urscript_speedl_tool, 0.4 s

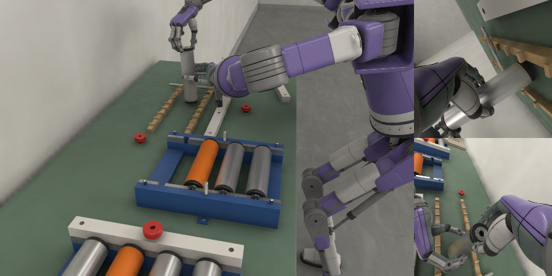R -70 345 1199, 7 99 -12, -75 -2 -66, 39, tips 16 20 124, 24 73 125, 5 73 124, -11 43 57. L -55 443 1186, -88 15 45, -47 -11 -88, 42, tips 16 -17 124, 21 -74 125, 4 -74 125, -12 -74 121. Base. Camera 1345, 0 51 86, 100 -1 0

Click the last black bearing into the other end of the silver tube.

speedl(in_tool([0.001, 0.001, 0.008, 0.00, 0.00, 0.00]), a=5) # right
rq_move(192) # right
set_thumb([0.000, 0.000, 0.000]) # right
set_index([0.000, -0.004, -0.001]) # right
set_middle([0.000, 0.000, 0.000]) # right
set_ring([0.000, 0.000, 0.000]) # right
speedl(in_tool([0.000, 0.000, 0.000, 0.00, 0.00, 0.00]), a=5) # left
rq_move(183) # left
set_thumb([0.000, 0.000, 0.000]) # left
set_index([0.000, 0.000, 0.000]) # left
set_middle([0.000, 0.000, 0.000]) # left
set_ring([0.000, 0.000, 0.000]) # left
set_base([0.000, 0.000, 0.000])
